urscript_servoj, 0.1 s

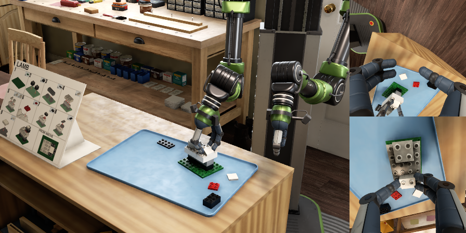R joints 1 5 116 -25 -90 -146, 508 -272 88, -3 0 -100, -75 66 2, 26, tips 0 -22 144, 12 21 145, -12 21 145. L joints -32 23 98 -16 -84 -159, 572 -49 134, 0 0 -100, 99 -12 0, 42, tips 0 30 130, 12 -29 131, -12 -29 131. Torso joints 619. Base. Camera 1806 -136 827, -89 -17 -43, -18 98 -1
servoj([0.0120, 0.0798, 2.0276, -0.4333, -1.5730, -2.5540]) # right
rq_move(203) # right
set_thumb([0.000, -0.022, 0.144]) # right
set_index([0.012, 0.021, 0.145]) # right
set_middle([-0.012, 0.021, 0.145]) # right
servoj([-0.5558, 0.4060, 1.7116, -0.2761, -1.4681, -2.7741]) # left
rq_move(170) # left
set_thumb([0.000, 0.030, 0.130]) # left
set_index([0.012, -0.029, 0.131]) # left
set_middle([-0.012, -0.029, 0.131]) # left
set_torso([0.619])
set_base([0.000, 0.000, 0.0000])

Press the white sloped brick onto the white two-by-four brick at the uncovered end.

servoj([0.0104, 0.0725, 2.0060, -0.4320, -1.5635, -2.5464]) # right
rq_move(233) # right
set_thumb([0.000, -0.006, 0.138]) # right
set_index([0.012, 0.008, 0.141]) # right
set_middle([-0.012, 0.008, 0.141]) # right
servoj([-0.5551, 0.4097, 1.7079, -0.2754, -1.4689, -2.7746]) # left
set_index([0.012, -0.029, 0.130]) # left
set_middle([-0.012, -0.029, 0.130]) # left
set_torso([0.618])
set_base([0.000, 0.000, 0.0001])
